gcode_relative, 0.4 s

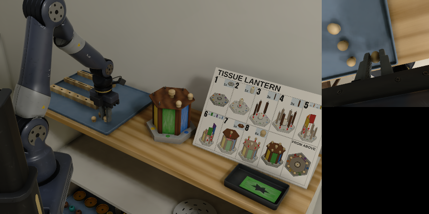R 351 -209 42, 0 0 -100, -59 -81 0, 19. Base. Camera -862 -384 842, 85 -3 -53, -3 -100 1

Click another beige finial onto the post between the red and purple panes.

G91 G1 X3.5 Y-53.0 Z74.2 A0.0 B0.0 C0.0 S0.0
